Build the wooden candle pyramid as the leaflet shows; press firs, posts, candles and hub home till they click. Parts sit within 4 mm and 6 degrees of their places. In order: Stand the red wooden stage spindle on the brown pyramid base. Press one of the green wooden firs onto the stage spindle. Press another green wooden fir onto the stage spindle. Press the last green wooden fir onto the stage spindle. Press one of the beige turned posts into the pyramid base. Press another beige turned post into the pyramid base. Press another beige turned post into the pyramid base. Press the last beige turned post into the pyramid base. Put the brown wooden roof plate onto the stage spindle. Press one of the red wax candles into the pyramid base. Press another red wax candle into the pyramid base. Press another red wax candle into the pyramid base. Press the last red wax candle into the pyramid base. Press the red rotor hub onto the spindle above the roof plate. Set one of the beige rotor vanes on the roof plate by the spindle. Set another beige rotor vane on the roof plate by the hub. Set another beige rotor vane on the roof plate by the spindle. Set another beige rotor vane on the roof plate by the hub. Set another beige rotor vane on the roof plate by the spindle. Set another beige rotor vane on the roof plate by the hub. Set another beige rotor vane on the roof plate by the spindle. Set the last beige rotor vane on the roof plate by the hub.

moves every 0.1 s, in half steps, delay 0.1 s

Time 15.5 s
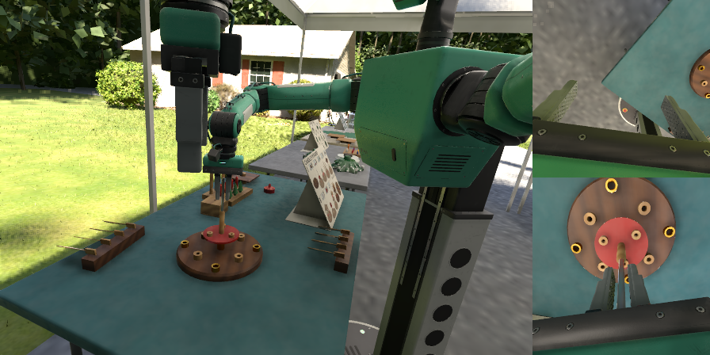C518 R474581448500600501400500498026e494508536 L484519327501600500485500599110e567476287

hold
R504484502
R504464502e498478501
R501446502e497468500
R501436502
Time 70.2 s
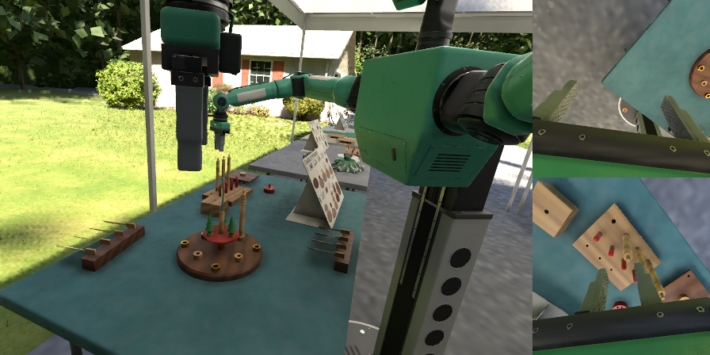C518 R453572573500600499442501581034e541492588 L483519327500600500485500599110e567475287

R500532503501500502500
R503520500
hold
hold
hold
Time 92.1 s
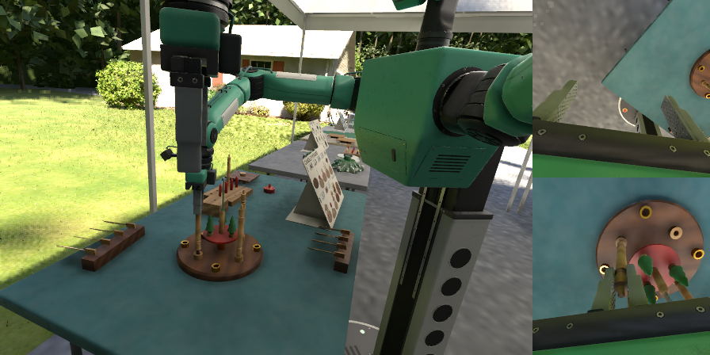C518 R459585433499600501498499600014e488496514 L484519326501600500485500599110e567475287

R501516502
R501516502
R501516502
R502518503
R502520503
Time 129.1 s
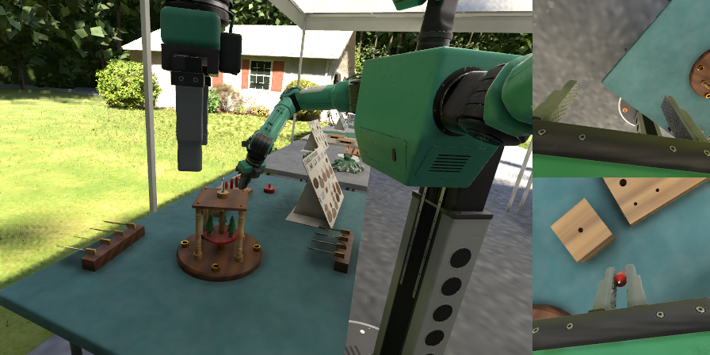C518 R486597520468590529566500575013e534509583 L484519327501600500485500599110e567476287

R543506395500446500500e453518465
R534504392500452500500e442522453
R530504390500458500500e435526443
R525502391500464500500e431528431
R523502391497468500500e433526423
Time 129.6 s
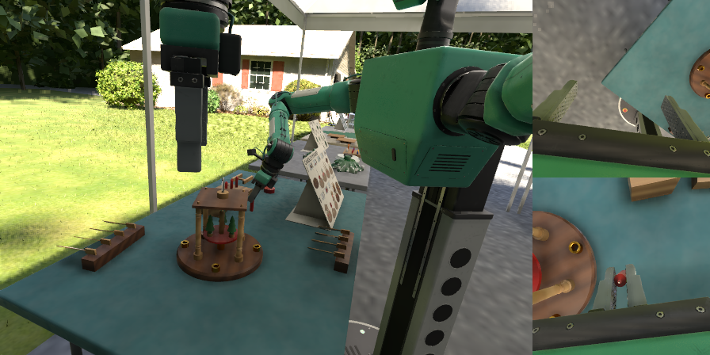C518 R495599491459590511526500597013e521515573 L483519327501600500485500599110e567476287

R522502389497472500500e433526413
R517502390500476500500e435530406
R515504391500480500500e441530400
R513504395500484500500e448526400
R512506410498488501500e462522412
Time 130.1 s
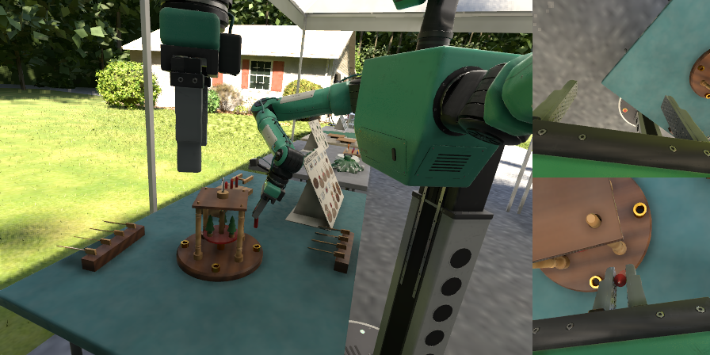C518 R500600461458591501503500600013e504522549 L483519327501600500485500599110e567476287

R510510431497492500500
R507520461
R502528486
R502520499
hold
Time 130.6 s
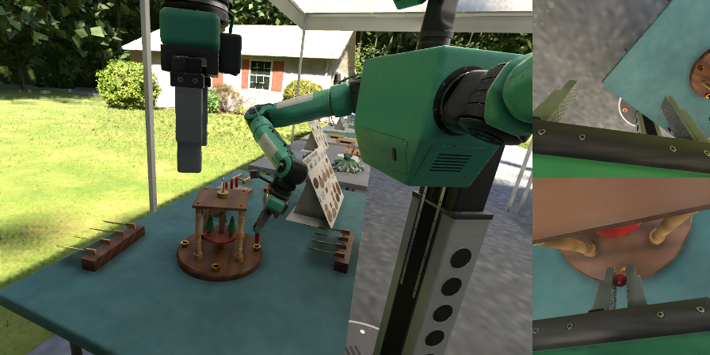C518 R501606448458591499498500600013e498529533 L484519327501600500485500599110e567476287

hold
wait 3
R501498504
hold
hold
hold
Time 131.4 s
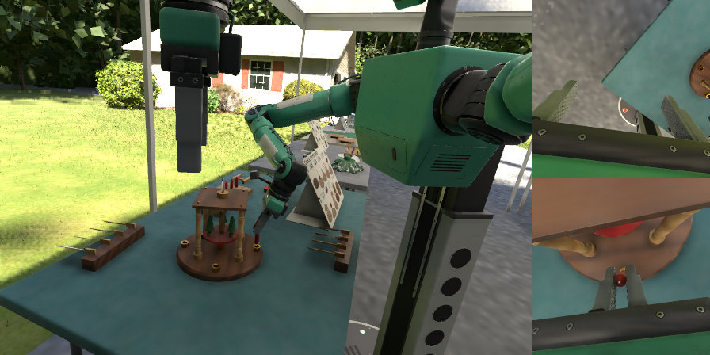C518 R501606448458591498498501600013e499529533 L484519327501600500485500599110e567476287

R502506503503500500500
R503514508
R502516506503500500500
R502514503
R501512502
R501512502e498500497
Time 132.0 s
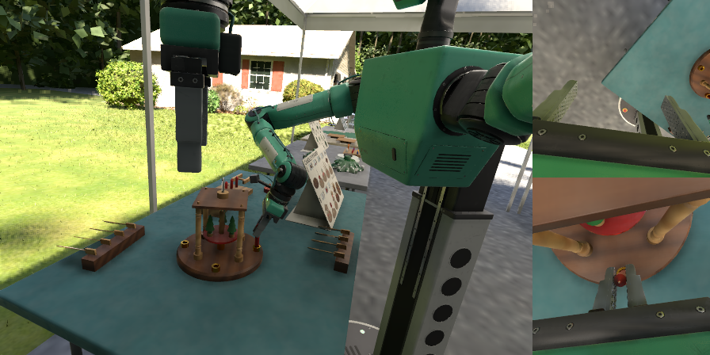C518 R501609449458591500498498600013e499531533 L484519327501600500485500599110e567476287

R501514502
R501514502
R500516503
R500516503
R500518503
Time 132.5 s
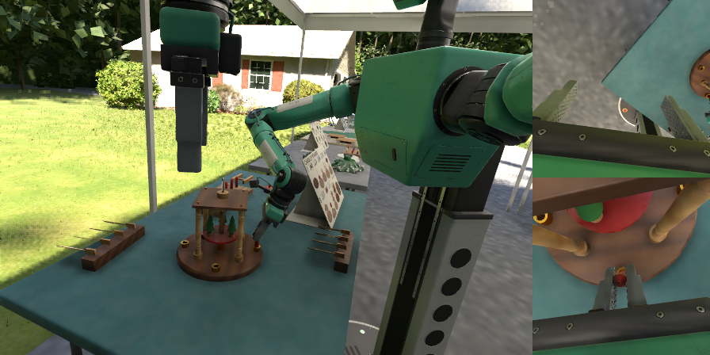C518 R501612449457590500498498600013e499532532 L484519327500600500485500599110e567476287

hold
R500510503
R500506503
R500500503
R501496502
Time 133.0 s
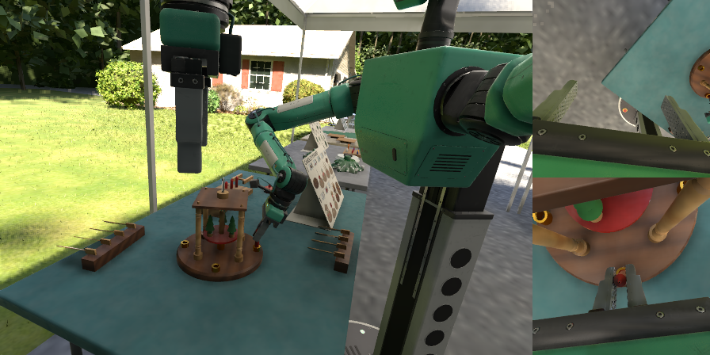C518 R501612449457590500498498600013e499532532 L483519327501600500485500599110e567476287

R501494502
hold
hold
R501496502
R501498502500500500514
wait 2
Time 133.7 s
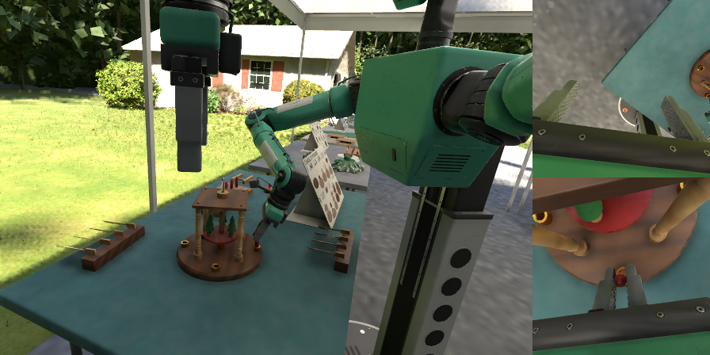C518 R501612449457591500498499600023e499533532 L484519327500600500485500599110e567476287

hold
R504496502 L504498502500502500500
R511480502 L519500496499510506500
R521462502e493482500 L536502489499520516500
R528448502e490476497 L554502479500534524500
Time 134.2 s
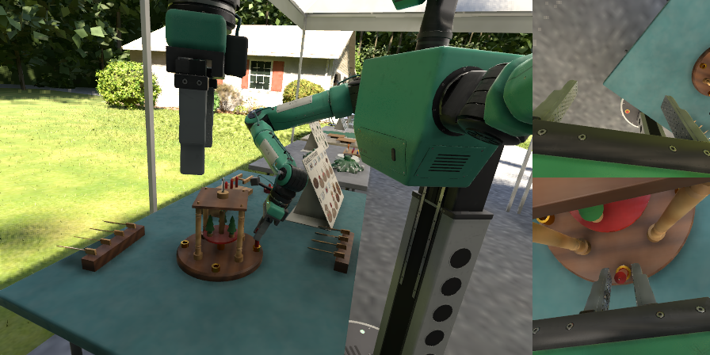C518 R502610449458591500498499600027e499532532 L486519326497600500490500600110e569476286

R527442503500500500504 L566502475501544529500
R518450514 L572504473502546530500
R508460531 L575506474505548531500
R491466560501502502500e514464561 L579506476509550530500
R479472584501506502500e528456588 L581504476514550530500
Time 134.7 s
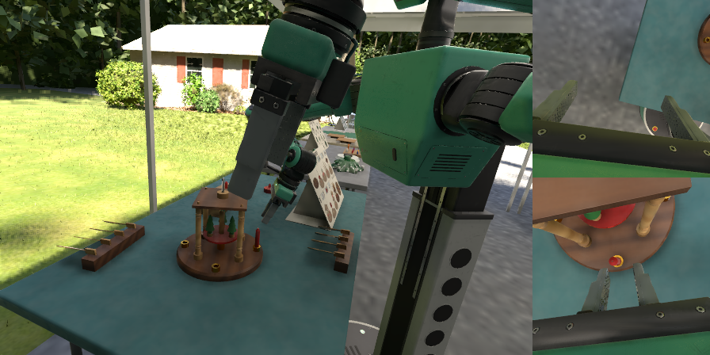C518 R506596453458591500498499600031e498526536 L504521318471595509532500595110e599488277

R471476597500512500500e544456599 L584504477515550528500
R466482600500518500500e554462599 L587504477517548527500
R460488602500528500500e555466588 L587504477520548525500
R459492601500536500500e555472577 L584504477523550523500e591554531
R454496601500546500500e552478563 L581502479524550520500
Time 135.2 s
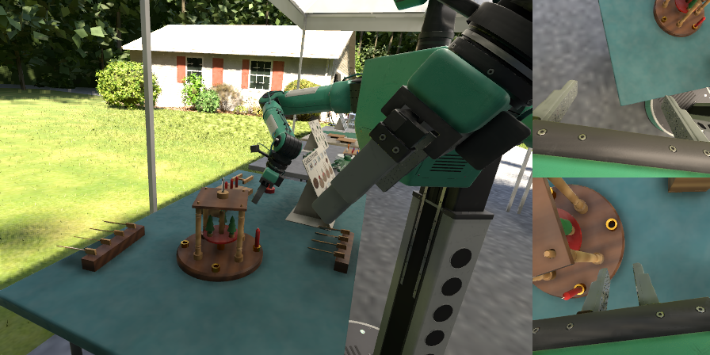C518 R497591480458591508516499599031e510515561 L527522312459582541570500571110e635504280

R454500601500552500500e546484548 L576500483524546517500
R453502600500558500500e538488537 L561500489519538513500
R455504599500562500500e535494532 L543498491514528510500
R456506600500562500500e531494527 L525496497508514504500
R457508602501562502500e526490523 L510498500
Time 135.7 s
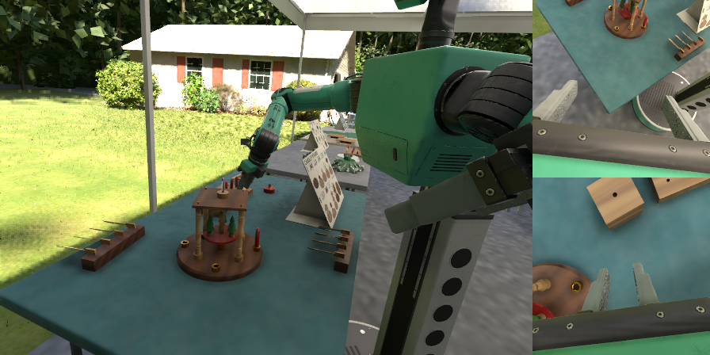C518 R485592506468591527563499578031e523511575 L543523308467567567590501543110e648513286

R458504599501562502500
R459504598500560500500
R462506598500556500500
R462506598500552500500
R462504598500550500500
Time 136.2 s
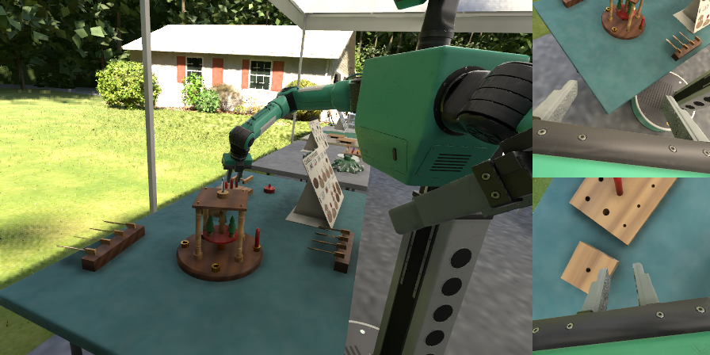C518 R473594533487591540595499532031e529509580 L543523308468566567590501543110e649514287

R464506597501550502500e506494505
R466508593501546502500e497492500
R468508586500540500500e500500500 L501498502500502500500
R477516571500528500500e499506498
R488526555501518502500
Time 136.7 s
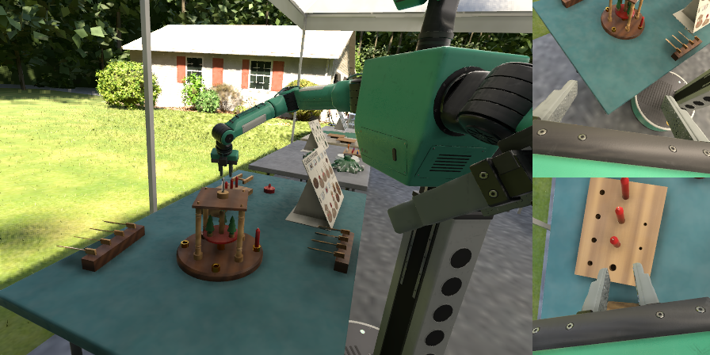C518 R464596558505591542599499490031e531508582 L543522308468566568591501542110e649514287

R497530534501508502500
R502530520
R503518510
R502506503
R502500499
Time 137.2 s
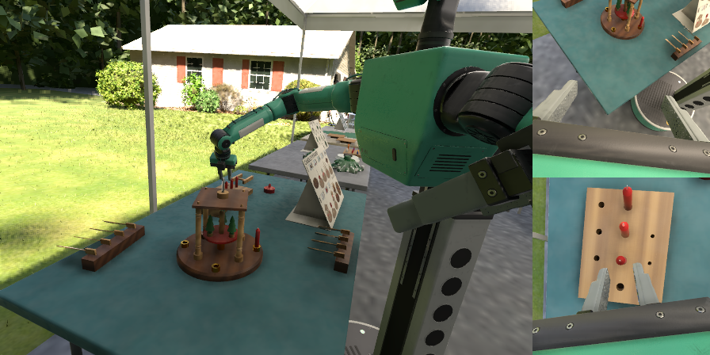C518 R463603566507590542599500484031e531511581 L543522308468566568591501542110e648514286

hold
hold
hold
L503498500
R502498499 L506498501
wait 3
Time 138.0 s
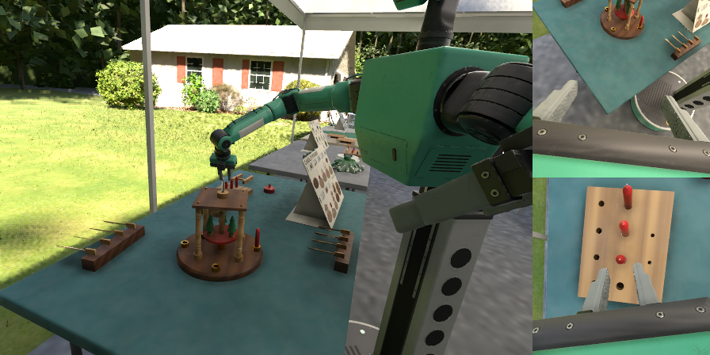C518 R463603565507590542599500484031e531511581 L544522308468566568591501542110e649514287

R502512506
R504526512
R504534517
R504536519
R504534517
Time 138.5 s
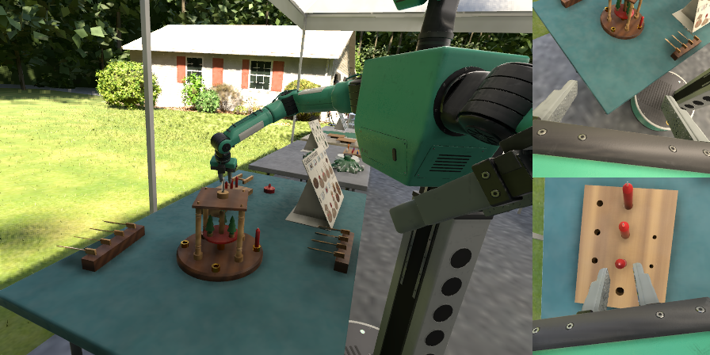C518 R463608567507590542599500484031e531513581 L544522308468566568591501542110e649514287

R505530514
R505524511
R503518510
R502510506
hold
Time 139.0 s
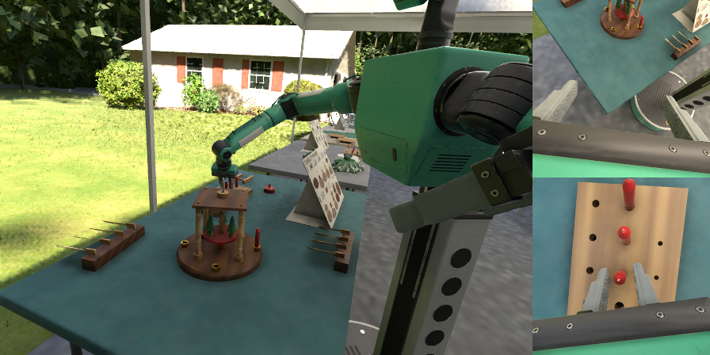C518 R464615571507590542599500484031e530516580 L544522308468566568591501542110e649514287

hold
R502498499500500500469
hold
R501498502
hold
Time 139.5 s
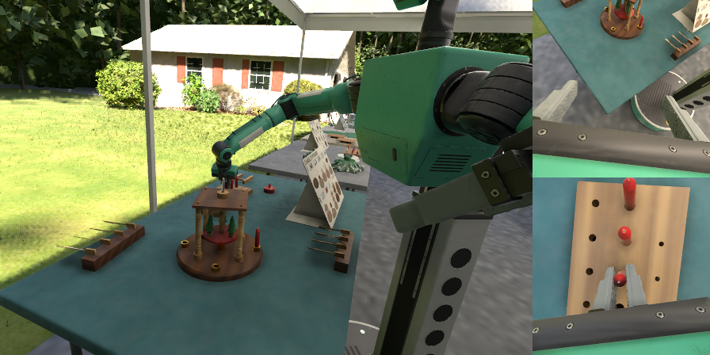C518 R464616571507590542599500484013e530516580 L544522308468566568591501542110e649514287

hold
hold
R503482500
R501464502
R501454502e506478508
R500454497
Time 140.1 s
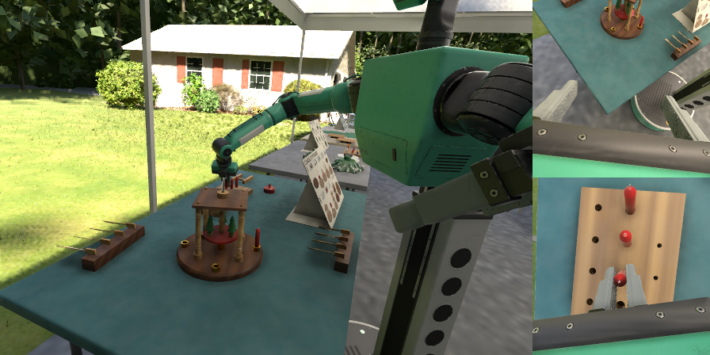C518 R464611571507590542599500484013e532514581 L544522308468566568591501542110e649514287

R497458478
R493464456502498499500
R487466430502496499500
R482468412500496500500
R480472403500496500500e452500463
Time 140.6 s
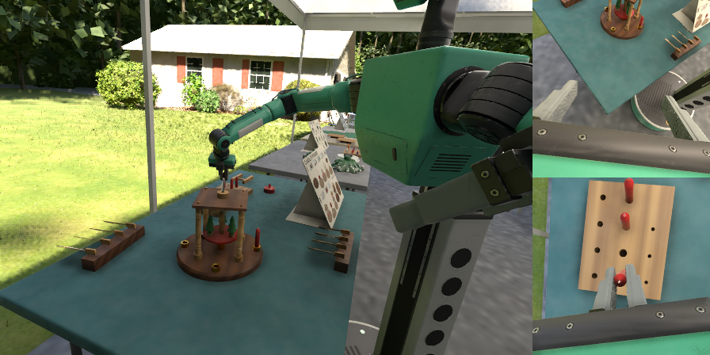C518 R461601560506590543599500486013e530511580 L544522308468566568591501542110e649514287

R478476400500494500500e448498458
R475478400500494500500
R476480401500496500500
R474482401500494500500
R474484401498494501500e447508439
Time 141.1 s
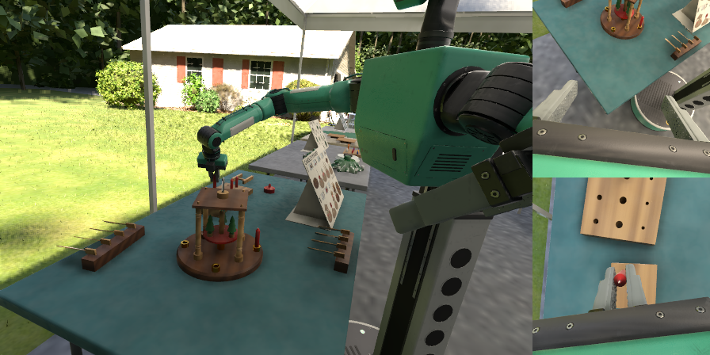C518 R454595532504590543600500491013e517512569 L544523308468566568591500542110e649514287

R475486400498494501500e446500435
R474486401500494500500
R474486401500492500500
R475488400498492501500
R477490399498492501500
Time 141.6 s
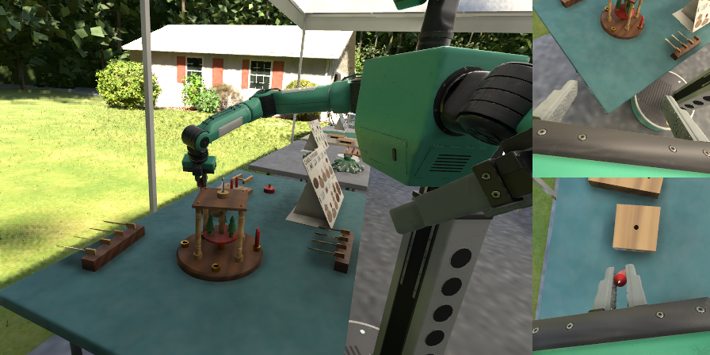C518 R446592505501590543600500497013e503514551 L544523308468566568591500542110e649514287

R476490401500492500500e460502416
R476492401500492500500
R477494399498490501500
R481496398498490501500
R484496401500490500500e478502407
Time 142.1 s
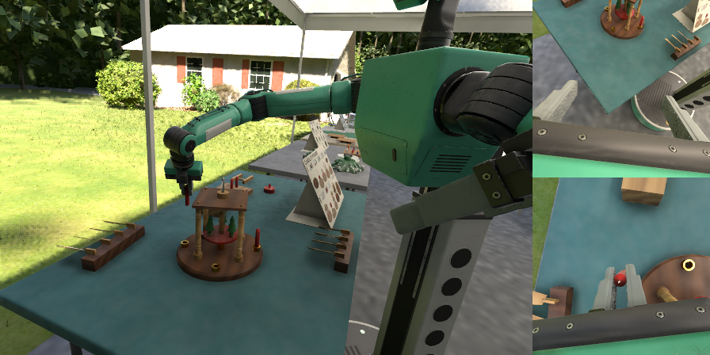C518 R440590477498590543600500505013e493516528 L544523307468566568591500542110e649514287

R487498399500488500500
R490498397498488501500
R497502396498486501500
R504504399498484501500e498508404
R514506402498482501500e501506408
